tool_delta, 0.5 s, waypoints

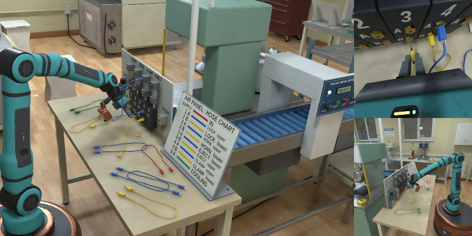R -202 920 1889, 51 85 9, 48 -20 -85, 12. Camera 984, 2 44 90, 100 -5 0

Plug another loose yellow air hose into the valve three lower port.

R519500512500502499488
